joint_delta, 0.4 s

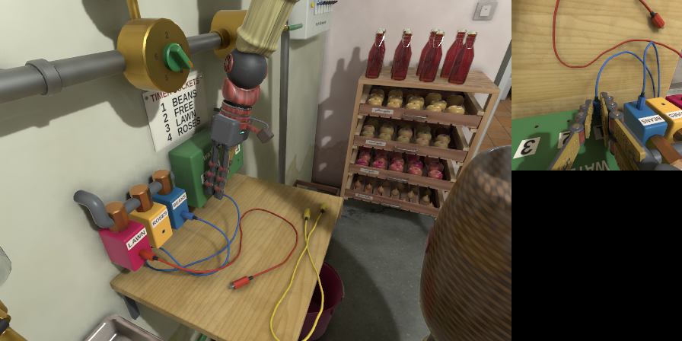R joints -7 44 -1 110 41 19 -38, 646 140 91, 19 24 -95, -15 97 21, 13. Torso joints 279. Camera 264 543 464, 48 -71 -52, -84 -55 -3

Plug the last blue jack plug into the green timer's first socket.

R500507498484511495494487
